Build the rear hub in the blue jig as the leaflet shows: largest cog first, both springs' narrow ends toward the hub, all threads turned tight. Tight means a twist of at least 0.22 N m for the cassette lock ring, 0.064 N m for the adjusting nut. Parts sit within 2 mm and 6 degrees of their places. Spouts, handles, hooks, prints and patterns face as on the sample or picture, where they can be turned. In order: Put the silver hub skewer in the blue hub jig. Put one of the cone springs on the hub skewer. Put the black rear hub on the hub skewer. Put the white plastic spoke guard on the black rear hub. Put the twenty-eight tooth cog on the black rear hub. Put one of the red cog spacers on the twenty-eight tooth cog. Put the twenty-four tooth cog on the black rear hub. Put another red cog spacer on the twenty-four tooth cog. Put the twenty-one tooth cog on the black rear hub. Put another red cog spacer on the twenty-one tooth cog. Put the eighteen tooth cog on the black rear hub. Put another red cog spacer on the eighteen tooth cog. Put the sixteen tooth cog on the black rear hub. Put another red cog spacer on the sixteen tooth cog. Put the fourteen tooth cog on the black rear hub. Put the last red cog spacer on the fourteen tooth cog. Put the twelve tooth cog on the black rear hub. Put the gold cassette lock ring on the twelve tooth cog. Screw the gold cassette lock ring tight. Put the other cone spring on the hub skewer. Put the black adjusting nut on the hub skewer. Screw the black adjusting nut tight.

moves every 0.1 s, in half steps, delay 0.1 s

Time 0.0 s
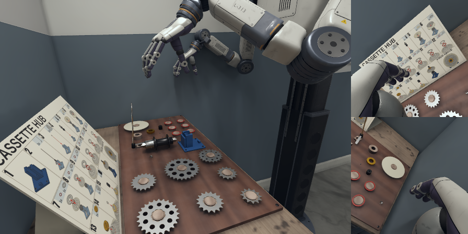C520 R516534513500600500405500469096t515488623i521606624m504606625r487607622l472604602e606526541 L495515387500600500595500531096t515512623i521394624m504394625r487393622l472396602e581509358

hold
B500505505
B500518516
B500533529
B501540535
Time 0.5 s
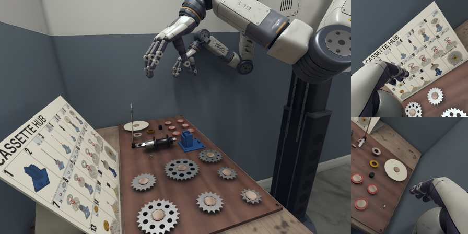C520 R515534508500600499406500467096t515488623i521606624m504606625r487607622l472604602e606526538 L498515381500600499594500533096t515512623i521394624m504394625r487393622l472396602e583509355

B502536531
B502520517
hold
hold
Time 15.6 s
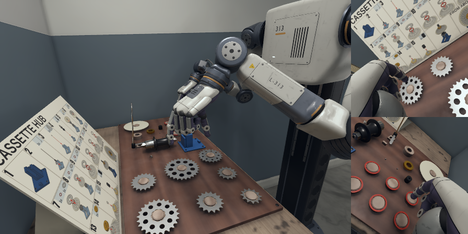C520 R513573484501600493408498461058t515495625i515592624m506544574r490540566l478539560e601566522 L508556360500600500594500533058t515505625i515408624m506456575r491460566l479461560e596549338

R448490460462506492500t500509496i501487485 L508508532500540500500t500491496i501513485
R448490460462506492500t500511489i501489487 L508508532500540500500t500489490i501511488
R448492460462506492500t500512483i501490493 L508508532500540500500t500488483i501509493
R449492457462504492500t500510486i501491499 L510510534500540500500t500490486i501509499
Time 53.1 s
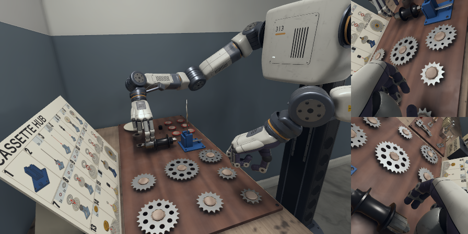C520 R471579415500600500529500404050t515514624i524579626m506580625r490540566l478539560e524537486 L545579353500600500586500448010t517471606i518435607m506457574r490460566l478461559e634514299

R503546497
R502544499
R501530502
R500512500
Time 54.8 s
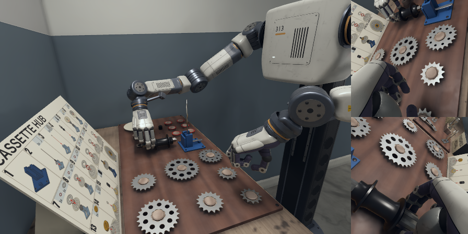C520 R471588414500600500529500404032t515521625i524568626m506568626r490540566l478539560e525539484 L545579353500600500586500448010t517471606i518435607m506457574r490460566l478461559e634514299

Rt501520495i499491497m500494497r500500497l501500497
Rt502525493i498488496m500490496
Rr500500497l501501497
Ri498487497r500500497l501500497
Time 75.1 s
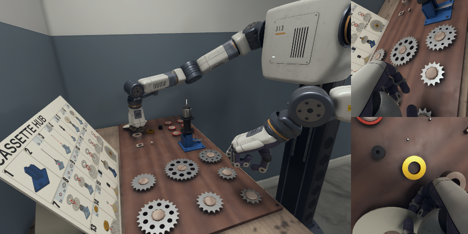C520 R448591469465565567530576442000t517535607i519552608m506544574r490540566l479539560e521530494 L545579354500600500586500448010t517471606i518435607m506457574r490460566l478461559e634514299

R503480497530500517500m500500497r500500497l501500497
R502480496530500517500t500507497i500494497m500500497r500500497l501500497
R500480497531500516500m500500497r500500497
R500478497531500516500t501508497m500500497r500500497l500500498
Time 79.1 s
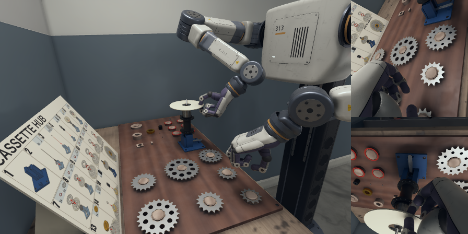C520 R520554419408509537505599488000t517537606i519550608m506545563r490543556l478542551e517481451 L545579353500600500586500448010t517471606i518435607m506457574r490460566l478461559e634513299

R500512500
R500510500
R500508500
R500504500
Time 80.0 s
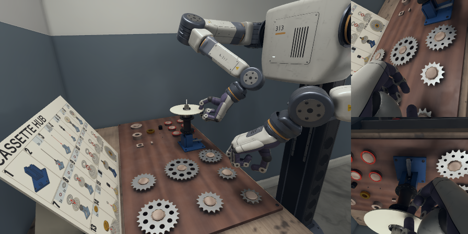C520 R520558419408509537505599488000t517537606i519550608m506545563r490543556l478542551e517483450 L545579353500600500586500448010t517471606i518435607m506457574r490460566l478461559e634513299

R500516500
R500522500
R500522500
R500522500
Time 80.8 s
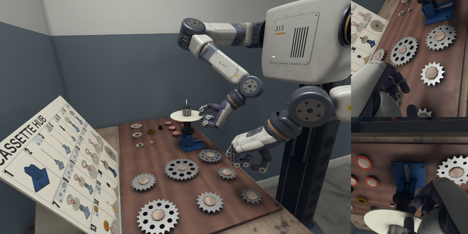C520 R520564419408509537505599488000t517537606i519550608m506545563r490543556l478542551e518488449 L545579353500600500586500448010t517471606i518435607m506457574r490460566l478461559e634513299

hold
Rt502504498i501496498
Rt499500500i500499500
Rt500498500i500502501
Rt500495501i499504501
Rt500489500i498515500m500500502r500499502l500499501
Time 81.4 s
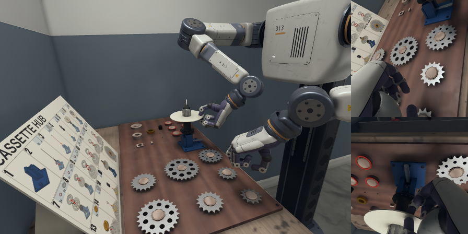C520 R520564419408509537505599488000t517536606i519550608m506545563r490543556l478542551e518488449 L545579353500600500586500448010t517471606i518435607m506457574r490460566l478461559e634513299

R502500499t500489500i498517499m500500506r500497503l501497503
R513500494t500495500i499512499m500498507r500498506l500499504
R527498488t500501500m500499507r500499504l500499503
R540496485m500500505l500501504
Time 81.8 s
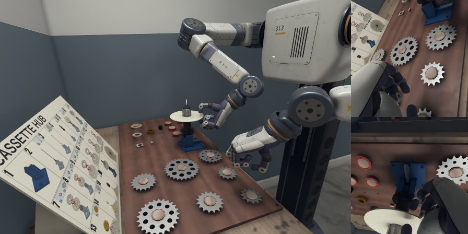C520 R521564418408509537505599488015t517525606i518567608m506544568r490540559l478540554e518488448 L545579354500600500586500448010t517471606i518435607m506457574r490460566l478461559e634513299

R546494483i500499500m500500504r500500502l501499504e514518473
R543496483m500500502l501499504e510534481
R534498487m500500501r500500502e505542493
R519498495r500500502e503528497
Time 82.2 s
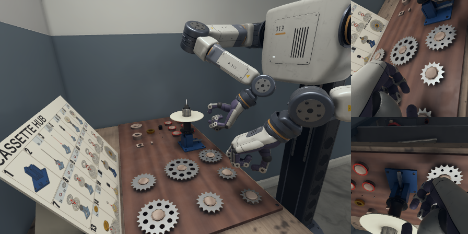C520 R530563415408509537505599487012t517527607i518567608m506543574r490540563l479539558e520492443 L545579353500600500586500448010t517471606i518435607m506457574r490460566l478461559e634514299

Rr500500502e502510499
R502500499r500500502
hold
hold
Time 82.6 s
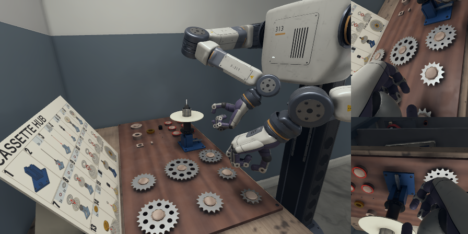C520 R532563414408509537505599487012t517528607i518566608m506543574r490540565l479539559e521496443 L545579354500600500586500448010t517471606i518435607m506457574r490460566l478461559e634514299

hold
B500500499
B500503492
B501509480
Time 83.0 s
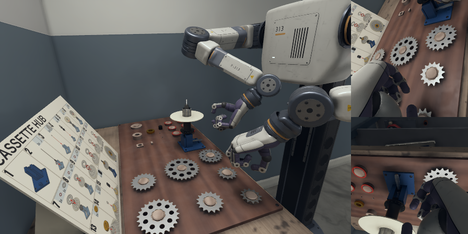C520 R532563414408509537505599488012t517528607i518566608m506543574r490540566l479539559e521496443 L545579354500600500585500448010t517471606i518435607m506457574r490460566l478461559e634514299

B501515465
B501521452
B502526441
B501530433
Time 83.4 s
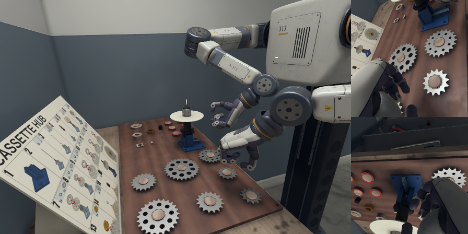C520 R532563419412509547503599487012t517528607i518566608m506543574r490540566l479539559e524496448 L538579358500600500579500439010t517471606i518435607m506457574r490460566l478461559e623514294

B498532426
B497533424
B496532427
B494530431
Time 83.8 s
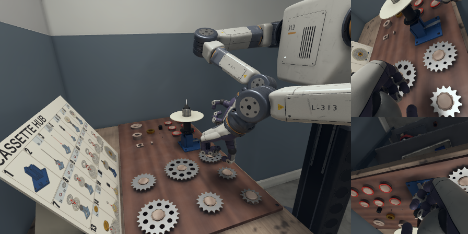C520 R536563429425509565500599487012t517528607i518566608m506543574r490540566l479539559e533496459 L528579367500600500564500423010t517471606i518435607m506457574r490460566l478461559e598514288

B493527437
B493522447
B494516459
B496510473
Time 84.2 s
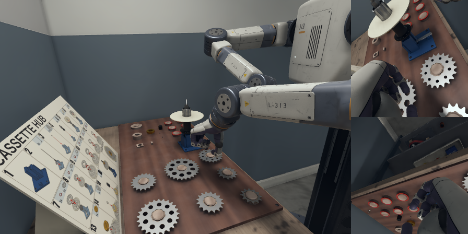C520 R542563436437509577498599487012t517528607i518566608m506543574r490540566l479539559e545496467 L524579377500600500550500413010t517471606i518435607m506457574r490460566l478461559e577514286

B498505487
R498502501
hold
hold
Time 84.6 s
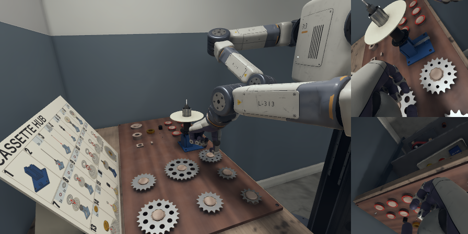C520 R544563438440509579498599487012t517528607i518566608m506543574r490540566l479539559e549496469 L524579380500600500546500411010t517471606i518435607m506457574r490460566l478461559e572514287

hold
hold
Lt500502503i499498504m500500503
Lt501510512i498486514m499500516
Lt500524517i500472517m498483538
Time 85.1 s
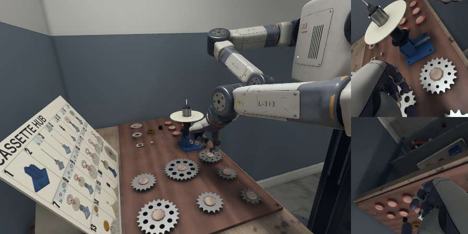C520 R544563438440509579498599487012t517528607i518566608m506543574r490540566l479539559e549496469 L524579379500600500547500411012t517472608i517434610m506457576r490460566l478461559e572514287

Lt499534513i505468511m498452546
Lt498530505i506476503m499440533
Lt498518499i506488499m502459512
Li503495499m502478501
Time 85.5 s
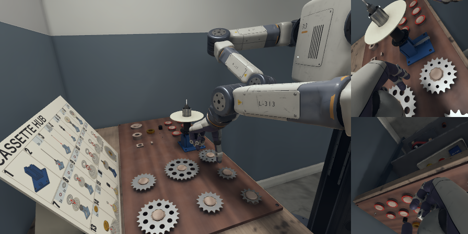C520 R544563438440509579498599487012t517528607i518566608m506543574r490540566l479539559e549496469 L524579379500600500547500411091t516508624i521397625m504407626r490460566l478461559e572514287

hold
hold
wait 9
Li498492496m498491498
Lt500501500i499491497m498482495
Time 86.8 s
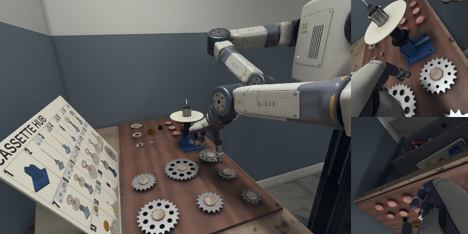C520 R544563438440509579498599487012t517528607i518566608m506543574r490540566l479539559e549496469 L524579379500600500547500411096t515512623i523397625m506394626r490460566l478461559e572514287

Li500492497m499483495
Li501492496m500488496
Li502491495m500492498
hold
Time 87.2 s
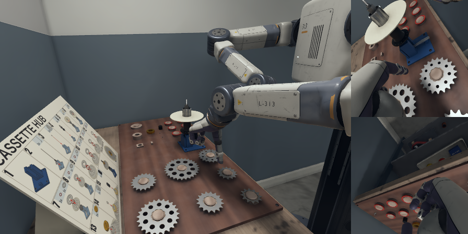C520 R544563438440509579498599487012t517528607i518566608m506543574r490540566l479539559e549496469 L524579379500600500547500411096t515513623i523388621m504376621r490460566l478461559e572514287

Li501492496m500497499
Li500492496
Li500493496
Li501493495
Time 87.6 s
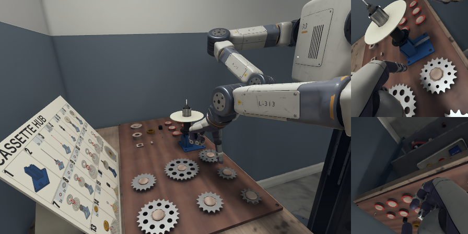C520 R544563438440509579498599487012t517528607i518566608m506543574r490540566l479539559e549496469 L524579379500600500547500411096t516513623i524381618m504370619r490460566l478461559e572514287

Li501493495
Li501493495
Li500493495
Rt500499501i499502502m500500501 Li500493495
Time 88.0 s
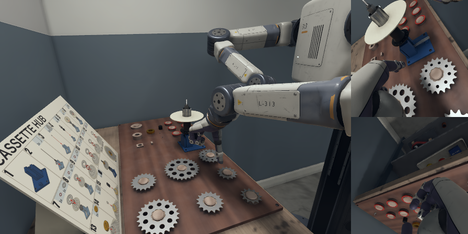C520 R544563438440509579498599487012t517528607i518566608m506543574r490540566l479539559e549496469 L524579379500600500547500411096t516513623i524374614m504370619r490460566l478461559e572514287

Rt501493509i499509511m499501512 Li501493494
Rt502479517i501524517m498515535 Li501494494
Rt501470516i503533513m499537547
Rt498469507i505525505m501557537 Li500495496
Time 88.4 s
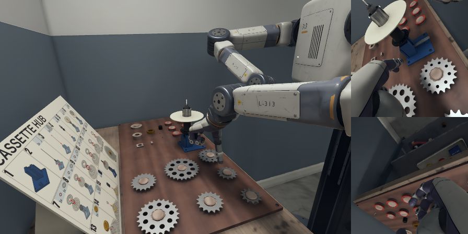C520 R544563438440509579498599487038t519514620i517584623m505549599r490540566l479539559e549496469 L524579379500600500547500411096t515513623i525368609m504370619r490460566l478461559e572514287

Rt497481500i506512500m502547516
Rt497490498i504505499m502529502
hold
Li500499499
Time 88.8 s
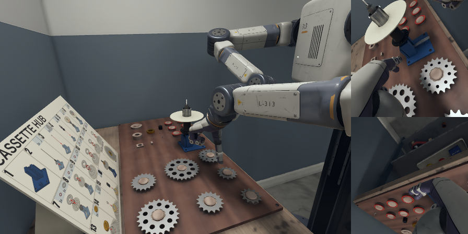C520 R544563438440509579498599487096t515489623i523605625m507604626r490540566l479539559e549496469 L524579379500600500547500411096t515513623i525365606m504370619r490460566l478461559e572514287

Rm500501500
Re501510504
Re502520512
hold
Re502516506
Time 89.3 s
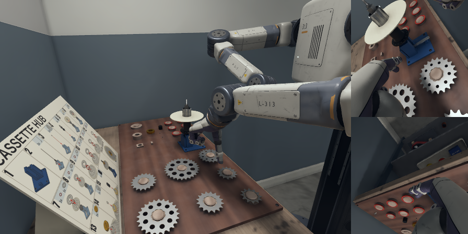C520 R544563438440509579498599487096t515487623i523605625m507606626r490540566l479539559e549498470 L524579379500600500547500411096t515513623i525365607m504370619r490460566l478461559e572514287

hold
hold
hold
R500478500494504499500t500510502i500489501m500489500e497468505 L496502501500494500500
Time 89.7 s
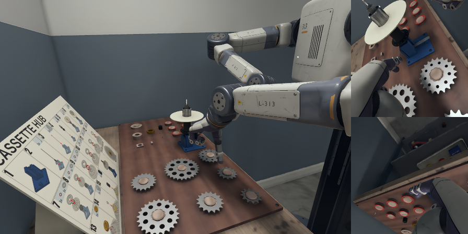C520 R544563438440509579498599487096t515488623i523605625m507606626r490540566l479539559e550500471 L524579379500600500547500411096t515513623i525365607m504370619r490460566l478461559e572514287

R497452500487508500500t500512502i500488501m500488500e496436511 L490504501500486500500
R494422499477514501500t500513501i500488500m500489500e501398517 L483504501500476500500
R494404499472518500500t500510500i500490500m500489500e510374528 L477504501500470500500
R490394501469522500500t500509500i500489500m500488500e517388548 L474506501500466500500
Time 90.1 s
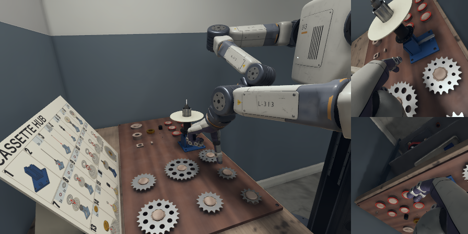C520 R543555438444516581497598479079t515499625i523593626m507595626r490540566l479539559e549488472 L522579379500600500554500416096t515513623i525365607m504370619r490460566l478461559e572515287

R484394503467522498500t500510500i500496500m500489500e523422565 L473508499499464498500
R475402505467522498500t500503500i500497500m500495500e525448573 L473510502499462498500
R468410508466522500500t500502500i500498500m500497500e528458571 L471510503499462498500
R456420510466522500500t500502500e533448561 L473510502500462500500
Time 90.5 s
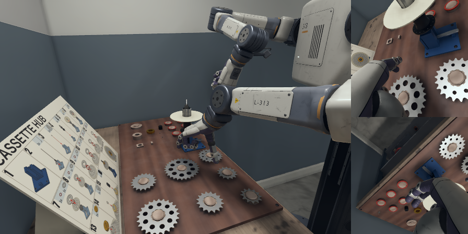C520 R541535438456535583493591458058t515510625i523584626m507582626r490540566l479539559e554471484 L516581380501600500573499432096t515513623i525365607m504370619r490460566l478461559e570518290

R448430512467522498500e533452556 L473508499498464501500
R435442513469522500500 L473508499497462500500
R425456516467522501500t500502499i500498499m500498499 L473508502499462498500
R410476520466522500500t500499500i501500500m500500499 L473510502500464500500
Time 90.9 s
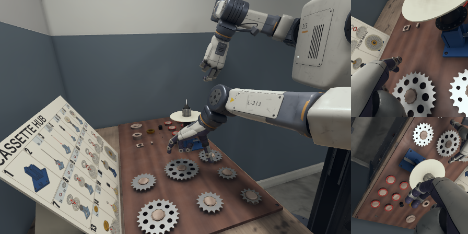C520 R532521440469554578485578440055t515511625i523582626m507581626r490540566l479539559e560462496 L511583380502600500588498453096t515513623i525365607m504370619r490460566l478461559e568523294

R401494522466522500500t500500499i501500500m500501500 L474516501500468500500
R404514523466522500500 L482528500499476498500
R419532518467520501500t500501500 L488532502499484498500
R435548515469520500500 L494522499
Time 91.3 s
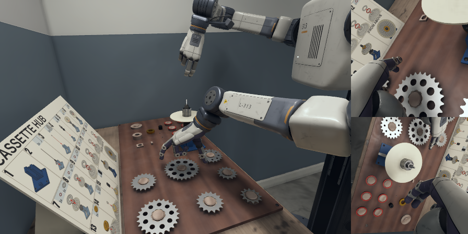C520 R513519444481572567474562426055t515512624i524582625m507581625r490540566l479539559e561468503 L506586380503600500597497474096t515513623i525365607m504370619r490460566l478461559e566528299

R446560514467520501500
R458572512467522501500
R468582511467522501500
R476592509466522500500
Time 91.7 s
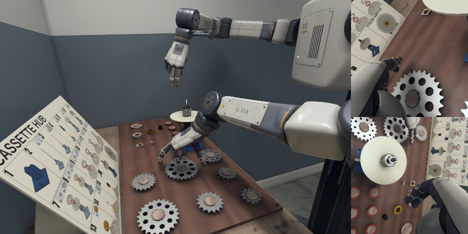C520 R502531446490585551462544419054t515512624i524581625m507582625r490540566l479539559e561480508 L505589380503600500597497477096t515513623i525365607m504370619r490460566l478461559e566529300

R484598508466520500500
R491604508466520500500
R495608507467522501500e524568529
R497614505467522501500
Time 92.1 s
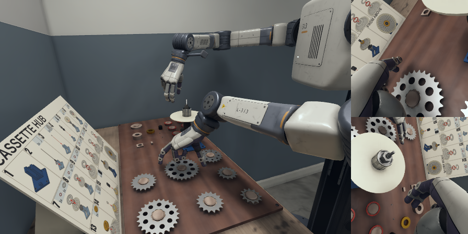C520 R498551447496595531450525417054t515512624i524581625m507582625r490540566l479539559e565495514 L505589380503600500597497477096t515513623i525365607m504370619r490460566l478461559e566529300

R499614506467522501500
R499614506467520501500 L500500500
R501608504469518500500
R501588504480512501500
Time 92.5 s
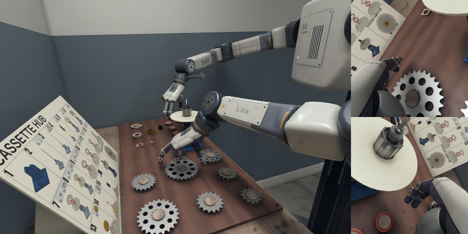C520 R498574447499600509438506422054t515512624i524581625m507582625r490540566l479539559e571510519 L505589380503600500597497477096t515513623i525365607m504370619r490460566l478461559e566529300

R501564502490508501500
R499534498
Re499498498
R500500500
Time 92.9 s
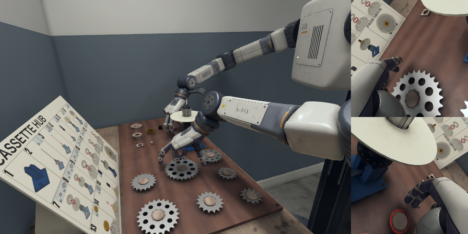C520 R498588448499600499433499426054t515512624i524581625m507582625r490540566l479539559e574519518 L506589380503600500597497477096t515513623i525365607m504370619r490460566l478461559e566529300

hold
hold
Re507516499
Re513532497
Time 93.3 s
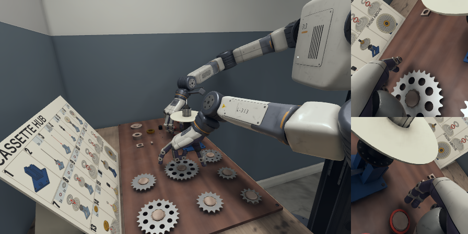C520 R498588448499600500433499426054t515512624i524581625m507582625r490540566l479539559e573517518 L506589380503600500597497477096t515513623i525365607m504370619r490460566l478461559e566529300

Re520548493
Re522554489
R500500500e523558486
Re522558482
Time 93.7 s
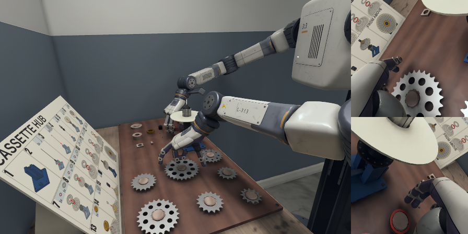C520 R498588448499600499433499426054t515512624i524581625m507582625r490540566l479539559e577526517 L506589380503600500597497477096t515513623i525365607m504370619r490460566l478461559e566529300

Re522556476
Re522554474
Re521554469
Re520552468
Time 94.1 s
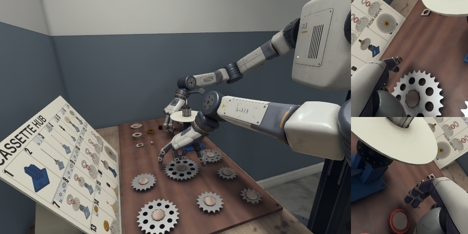C520 R498587448499600499433499426054t515512624i524581625m507582625r490540566l479539559e581537513 L505589380503600500597497477096t515513623i525365607m504370619r490460566l478461559e566529300

Re519550461
Re518544462
R500500500500500500500
hold
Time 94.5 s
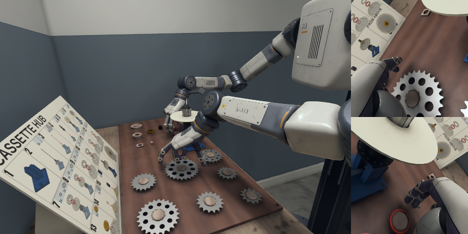C520 R498588448499600499433499426054t515512624i524581625m507582625r490540566l479539559e585547505 L505589380503600500597497477096t515513623i525365607m504370619r490460566l478461559e566529300

hold
hold
R500510500 L500510500
R502518499 L500520500
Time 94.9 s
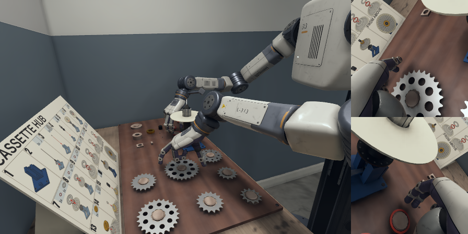C520 R498588448499600499433499426054t515512624i524581625m507582625r490540566l479539559e585548505 L506589380503600500597497477096t515513623i525365607m504370619r490460566l478461559e566529300

R502524499 L500526500
R499520498 L498522501
R500514500
hold
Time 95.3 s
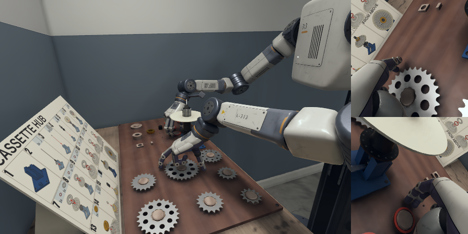C520 R498592447499600499433499426054t515512624i524581625m507582625r490540566l479539559e586549504 L505593380503600500597497477096t515513623i525365607m504370619r490460566l478461559e566531301

hold
hold
L500502500i500498498
hold
hold
